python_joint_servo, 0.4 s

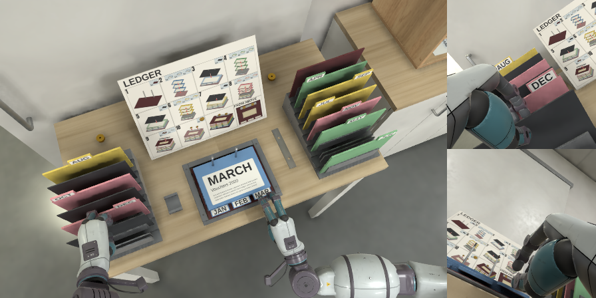R joints 65 41 -75 114 -65 -73 103, 738 -82 48, 95 1 -31, 31 -4 95, 4, tips 22 44 154, 32 68 153, 5 69 153. L joints 77 66 -44 115 38 -59 48, 795 362 167, 37 0 -93, -93 0 -37, 13, tips 21 -41 153, 33 -75 155, 9 -75 154. Torso joints 425. Base. Camera 539 124 1114, 35 -13 -93, -36 -93 -1
right.servo_j([1.135, 0.720, -1.305, 1.992, -1.139, -1.269, 1.803])
right.gripper.move(0.004)
right.move_thumb(0.022, 0.044, 0.154)
right.move_index(0.032, 0.068, 0.153)
right.move_middle(0.005, 0.069, 0.153)
left.servo_j([1.336, 1.152, -0.766, 1.999, 0.657, -1.022, 0.839])
left.gripper.move(0.013)
left.move_thumb(0.021, -0.041, 0.153)
left.move_index(0.033, -0.075, 0.155)
left.move_middle(0.009, -0.075, 0.154)
torso.move(0.425)
base.move(0.000, 0.000, 0.000)

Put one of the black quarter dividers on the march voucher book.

right.servo_j([1.118, 0.727, -1.305, 2.018, -1.147, -1.278, 1.788])
right.gripper.move(0.013)
right.move_thumb(0.021, 0.041, 0.153)
right.move_index(0.033, 0.074, 0.155)
right.move_middle(0.009, 0.074, 0.155)
left.servo_j([1.321, 1.153, -0.766, 1.999, 0.642, -1.011, 0.847])
left.move_thumb(0.022, -0.041, 0.153)
